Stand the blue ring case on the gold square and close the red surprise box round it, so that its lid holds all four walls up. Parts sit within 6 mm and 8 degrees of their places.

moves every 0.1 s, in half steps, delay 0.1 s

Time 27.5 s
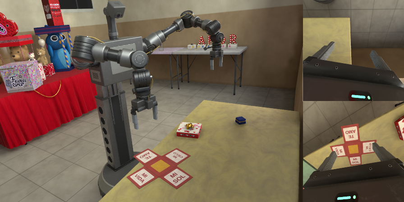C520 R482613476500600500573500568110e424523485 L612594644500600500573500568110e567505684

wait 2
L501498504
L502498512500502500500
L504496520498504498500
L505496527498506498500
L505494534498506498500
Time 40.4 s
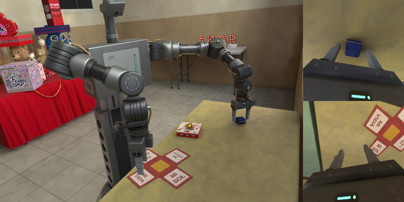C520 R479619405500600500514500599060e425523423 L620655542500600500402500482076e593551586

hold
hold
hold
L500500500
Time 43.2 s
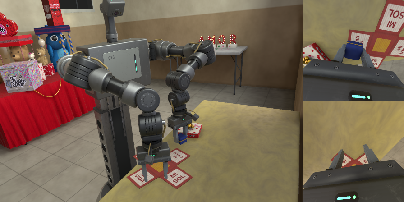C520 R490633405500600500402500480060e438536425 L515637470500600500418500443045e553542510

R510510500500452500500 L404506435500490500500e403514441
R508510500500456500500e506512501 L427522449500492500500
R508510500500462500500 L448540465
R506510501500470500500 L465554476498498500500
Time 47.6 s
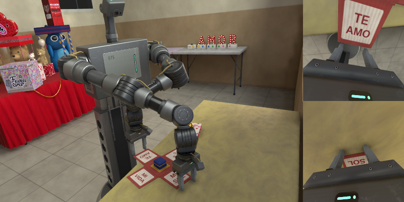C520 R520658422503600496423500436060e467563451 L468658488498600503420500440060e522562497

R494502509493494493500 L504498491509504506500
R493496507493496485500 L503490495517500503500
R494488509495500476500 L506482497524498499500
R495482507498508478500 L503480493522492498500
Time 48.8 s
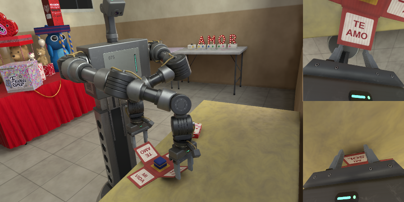C520 R516644427500600500422500438060e462551443 L471644483502600497421500438060e525551496

R456464555517500513500e477462476 L544462445471500477500e466426492
R451474562520500517500e483468485 L549474439466500472500e459438488
R447482565520500517500e488470488 L549484436462500471500e456462492
R449494565520500517500e488482492 L549498438462500471500e459496490
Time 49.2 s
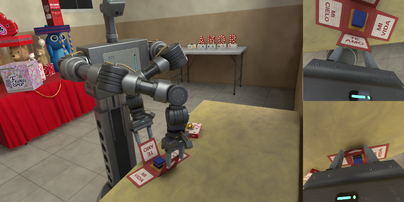C520 R507638439490599512421500438060e458545439 L481639471519595476422500438060e517540494

R453502560519500515500 L549504439464500472500e470528492
R461510548516500511500 L539512450471500477500e485552497
R469514539512500510500 L531516461478500482500e494558499
R480512524 L520512476488500490500e498540502
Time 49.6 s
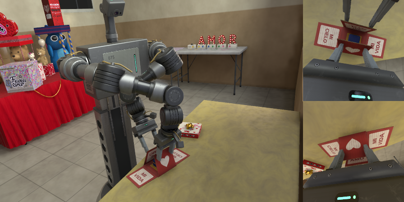C520 R498640449482596523421500438060e455545437 L489640461534584457422500438060e514547493

L508506490e504512499
R507494493500500498500 L493494507503500504500e500482498
R522488475495500495500 L479488527510500508500
R536484456488500490500 L464486546524500518500e504454499
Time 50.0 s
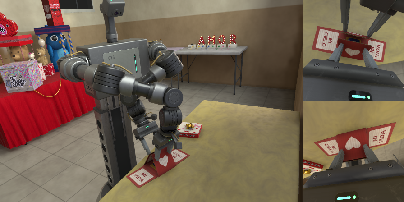C520 R500639447483596521421500438060e456545437 L488640463532586459422500438060e514547493

R546490442483500487500 L455490560534500526500e521456504
R549502438481500485500 L451498562538500529500e532476506
R549512436479500484500 L450510567539498531500
R548518423479506486500 L453514582537490532500
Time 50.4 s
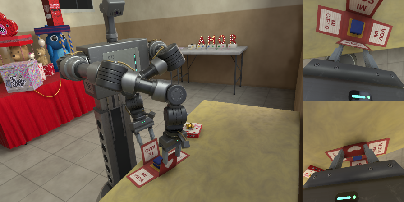C520 R508639436492599510421500438060e459544440 L479639474516597480422500438060e519542494

R539516409481518487500 L462512597535480532500
R499512409486540491500 L504508595525460526500
R451510418491560494500 L551506582515440515500
R416508433493572497500 L583506561507428507500e595488537
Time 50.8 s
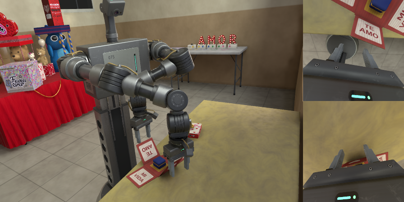C520 R509642419499600501409500459060e456548437 L479641492501600498440499420060e533548499

R399508452498574498500 L598506544503424504500e594478543
R398506477500574498500 L602506523500424502500
R395508496500576500500 L605510506502424500500
R399510517500574500500e393510454 L605514484502426500500
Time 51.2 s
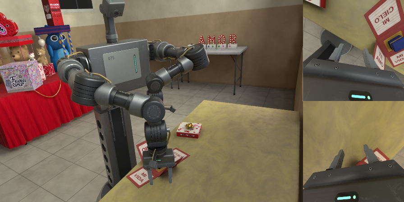C520 R489643412501600499401501511060e433550423 L499643497500600500490500401060e552546509

R397516534502574500500 L603516466500426500500
R401518546502572500500 L597516455500428500500
R404522551502570502500e411520481 L590520450500432500500
R424530551502560502500e441512489 L572530449500442498500
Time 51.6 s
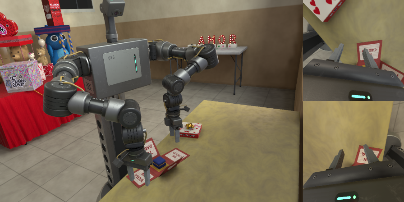C520 R468647420501600499419501558060e413554417 L519647489499600500540500408060e564549519

R448540547500548502500e467518496 L552542455500456498500
R468544537500534502500 L530546466500470500500
R485538527502520500500 L513538475500482500500
R495522515502510500500 L504522487
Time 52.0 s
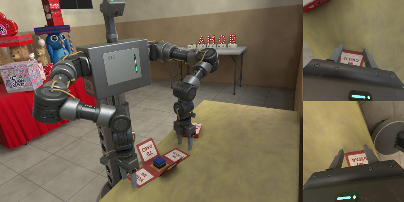C520 R461655428500600500437500578060e407559416 L527655482499600501561501421060e564555519

L499506496498498498500
L500500500
hold
R500500500
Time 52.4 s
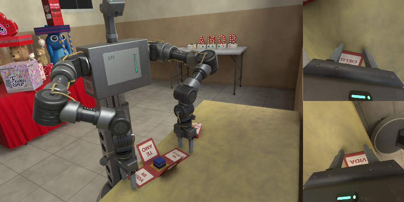C520 R460656429500600500438500579060e408560416 L527656481500600500562500422060e564556519

R498504502 L496504501
R495510507 L493510503
R496512509 L493512505
R499510506 L496508503
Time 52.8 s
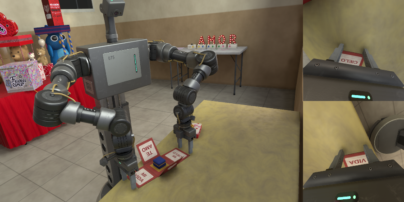C520 R460657430500600500438500579060e407561417 L526658482500600500562500422060e563557519

R503506504496498503500 L498504498502504498500
R504502501493492507500 L497502496507508493500
R507502503494492509500 L495502495508508490500
R507502503495496507500 L495502493507504493500
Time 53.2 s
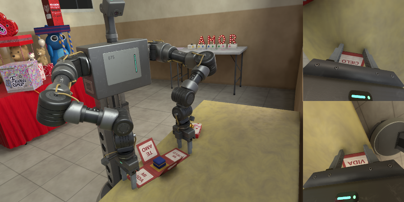C520 R460658430496600497435500576060e412561417 L526658482504600503559500419060e560557516

R507498505489498506500e536488505 L493498493504502489500
R505490503479498506500e551476509 L493492495502502479500
R505484503476504505500e557466509 L493484495499498476500e452476464
R505482505484512501500e542466506 L493482497497488482500e464472474
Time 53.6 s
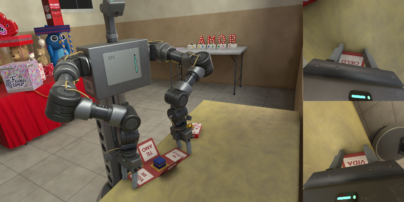C520 R461656430491598485436506577060e420557419 L526656481517598506559495420060e552555510

R505484505500514498500e515470501 L493484497496486501500e497480494
R505486507519508494500e476478490 L493486497498492521500
R512478508528500488500 L490478492496500531500
R518464511525494483500 L485464487492506530500
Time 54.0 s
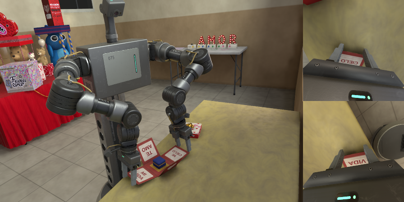C520 R461653431493599492440502580060e418552418 L525653481509599505564498423060e556552512

R523452516517494482500 L478452482488506523500e541484533
R531446523511498486500 L469446477489504514500
R541448531511500486500 L460450471489500514500
R553456541515500481500e489500496 L448458461485500519500
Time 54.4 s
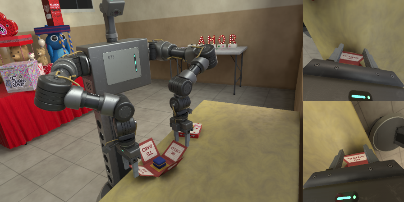C520 R466643435503600502438500579060e413546416 L520643477498600498562500421060e562547516

R560470545520500476500e485516497 L440468453482500524500
R562480547519500474500e487522498 L438478451481500526500
R564488549519500474500e490524500 L438488451481500526500
R561500551519500474500e494536501 L438502455481500526500
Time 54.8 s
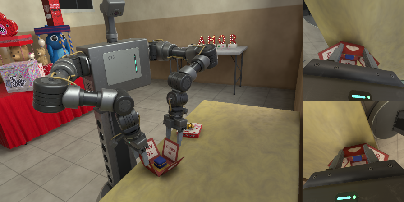C520 R478638444519597514438501579060e411550416 L508638467481597485562500421060e563550517

R555506544520500476500e492538502 L445508458482500522500
R545512534515500481500e496536503 L456512464485500517500
R533512522510500488500e505522503 L469512476490500512500
R517510515e507514503 L481510487
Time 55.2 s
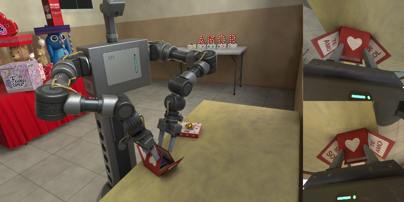C520 R488640452532591525438500579060e410556416 L498640460468592475562500421060e562557518

R500500502500500500500 L498500500500500500500
R484490489495500505500 L517490513503500495500
R464484472490500512500 L536486528508500488500
R447486459483500520500 L553486541515500481500
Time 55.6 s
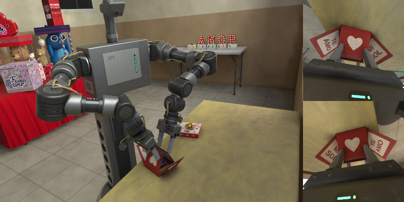C520 R485639450528593522438500579060e410554416 L501639462472593477562500421060e563555518

R438494453480500524500 L561494549520500476500
R438508451481500526500 L562506549521500473500e492462489
R439514457483502520500 L562502549519512472514
R440508465491508504500 L561478549515534473500
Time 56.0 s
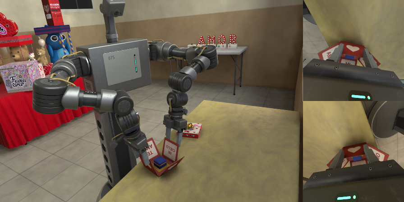C520 R473639440514599510439501579060e410549416 L514639472488599491560500420060e563547517

R436504476496516489540 L557462552512552477500
R436502484498522480540 L550464560509562482500
R447504498499526474540 L541478565506568489500
R466504513502530469529e390526511 L533492567503570495500
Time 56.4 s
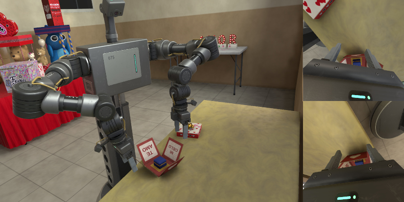C520 R460640436526596505451509587092e388552415 L524632484499600499522499402074e566537521

R485508529504532467500 L530500570502572500500e532480539
R499508539506532466500 L525502568502570500500
R504506544505530464500 L524502571502570500500
R507506546507530464500 L524500569500570500500
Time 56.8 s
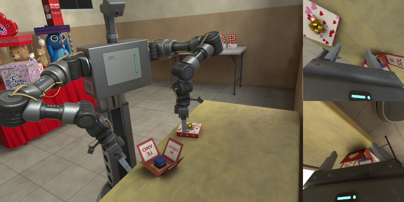C520 R459642444549587499475515596106e371561418 L529633498500600500472500404074e573534529

R507506546511528463500 L525502566500570500500
R507506548513528463500 L525502568500570500500
R506504544514524465500 L524504569500570500500
R506504540512522467500 L523502567500570500500e530496551
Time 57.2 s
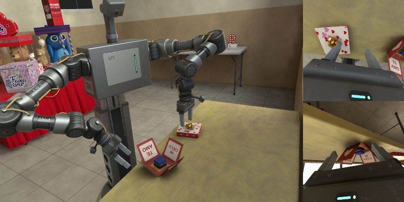C520 R460643453568573494497510599106e358573426 L534633512500600500430500429074e580534540

R504502532510518469500 L523510565502562500500
R503502528509514474500 L522524561502548500500
R502502522508512478500 L518534551500532500500
R503502516505508485500 L515534538
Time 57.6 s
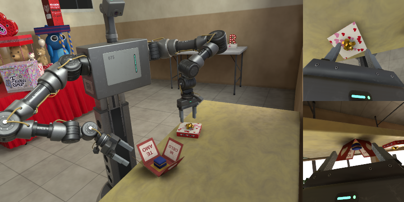C520 R461643458579561491510502599106e351583434 L538637524500600500409500458074e585538549

R502502510504504489500 L508526523500504500500
hold
R500500502
R500500502500500500500
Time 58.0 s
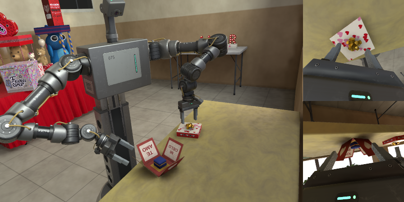C520 R461644460582557490512500599106e349585436 L540640527500600500408500460074e586541551

R500500502
L500504502500500500486
L500522502
L500542502
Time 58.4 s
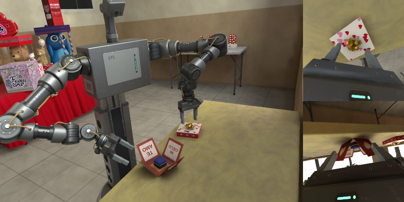C520 R461644460581557490512500599106e350586436 L540642527500600500408500460068e586542551

L500546500
L500540500
L500522500
hold
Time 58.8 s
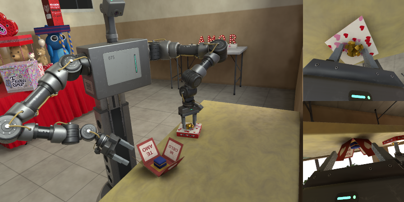C520 R461644460581557490512500599106e350586436 L540650527500600500408500460060e586549551

L500500500
L500500500500500500485
hold
hold
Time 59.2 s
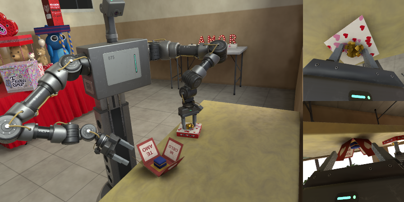C520 R461644460581557490512500599106e350586436 L540650527500600500408500460051e586549551

hold
L500494498
L498476492500502502500e501474496
L497452482501504504494e498456492
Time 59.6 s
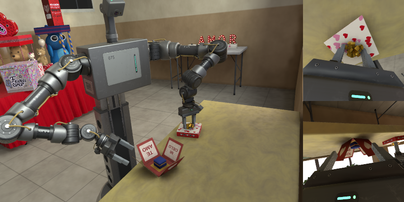C520 R461644460581557490512500599106e350586436 L540648526500600500408500460049e586547551

L492430467501506506500e497440493
L487418452502510508500e494434489
L484420438500514512500e489434488
L484424426501516514500
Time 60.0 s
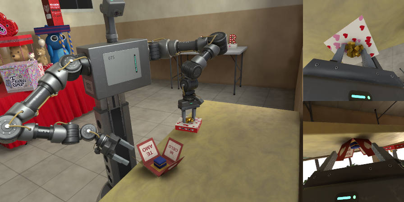C520 R461644460581557490512500599106e350586436 L537633517494600501406494466049e585535549

L482432416501516516500
L479438410500518518500
L477452405500518518500
L477464401498520521500
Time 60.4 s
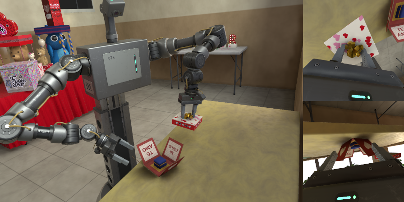C520 R461644460581557490512500599106e350586436 L533620499482598503404483478049e580527542

L474478395498520521500
L473490393496522521500
L473498393494520522500e452510432
L475502393494520522500
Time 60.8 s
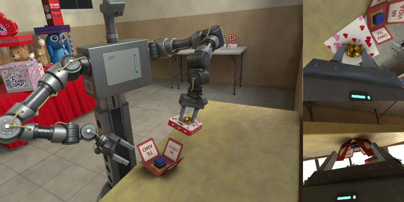C520 R461644460581557490512500599106e350586436 L528617478467594505406468493049e572529529

L477500392494520520500
L476504397494520520500
L475512411493516518500
L479522433494510513500
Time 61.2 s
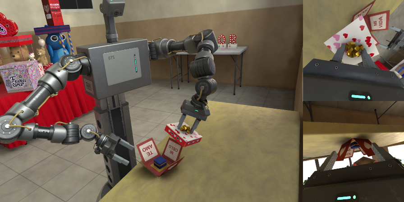C520 R461644460581557490512500599106e350586436 L522619455454589507412454509049e558533514

L483530465495506507500
L489532486
L494522499
L498508500
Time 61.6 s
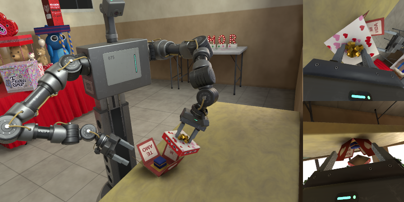C520 R461644460581557490512500599106e350586436 L520624452452588506413452511049e553538510

hold
L500500502
hold
R510500500 L500504502
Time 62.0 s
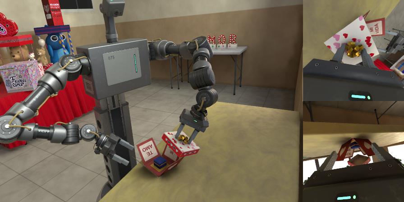C520 R461644460581557490512500599106e350586436 L520624452453588506413452511049e553538510

R524502497 L496510501496498503500
R538506497 L492518500494496503500
R542508496e544514485 L490522500
R538504497500502500490 L486520503
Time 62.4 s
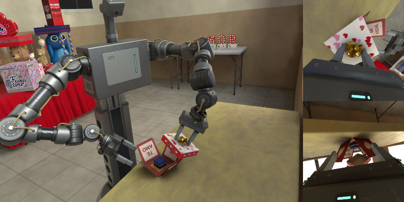C520 R467645459581557490512500599106e356588434 L519627452451587503413451510049e555541511

R524500497 L484512503
R514498497500500500478 L478502504
R512496498 L474490503500500498500
R514494499500500500488 L468482504499500496500
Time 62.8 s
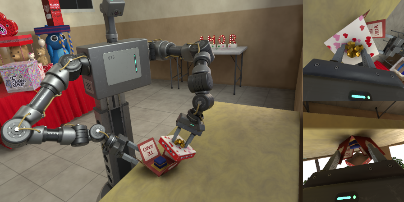C520 R471645459582557490512500599084e360589433 L515628453452587503413452510049e555542511

R518492499 L462478505499500494500
R518490499500500500490 L457478508498500492500
R518492499500500500490 L451480510500500490500
R520494498500500500490 L447486508499500486500
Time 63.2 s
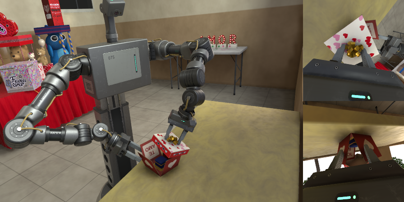C520 R475643458581557490512500599062e363589431 L506624454457590502410457511049e554538510

R520496498500500500490 L444494507498500478500
R516498497500500500490 L449500508497502476500
R512500498500500500490 L454504507498502478500
R506500499500500500490 L471504506497500484500
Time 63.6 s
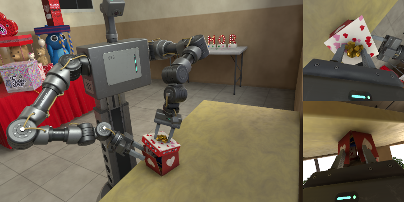C520 R478643458581557490512500599044e367590430 L496624455471596501405471512049e546534505

R502500502500500500495 L484502503
hold
hold
hold
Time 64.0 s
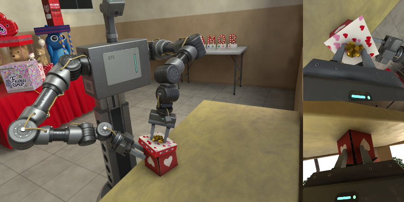C520 R479643458581557490512500599039e367590430 L494624456474597500404475512049e544534504

hold
R500500500
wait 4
L498500502
hold
